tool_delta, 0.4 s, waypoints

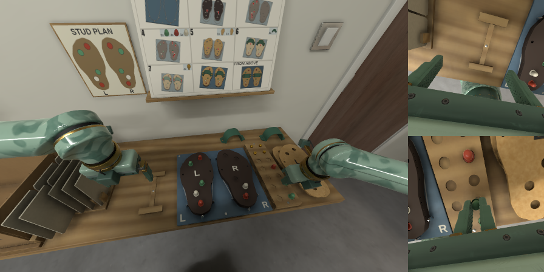R 305 457 255, -4 97 26, 99 0 14, 13. L -222 369 210, -1 99 14, 99 -1 15, 110. Base. Head 0 43. Camera 508, 0 68 74, 100 0 0

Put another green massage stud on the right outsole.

R544360491500500500487 L500500500500500500501 B500500500 E499500
